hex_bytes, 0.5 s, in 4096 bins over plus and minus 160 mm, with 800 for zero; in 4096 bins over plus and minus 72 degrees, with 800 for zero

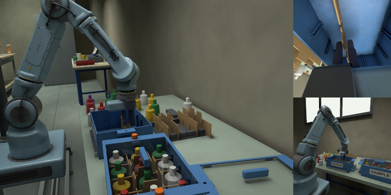R -79 317 881, 1 100 0, -96 1 -30, 12. Base. Camera 401, -1 25 97, 100 4 0

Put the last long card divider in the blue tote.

80A3E15A0800800800CBA800800800
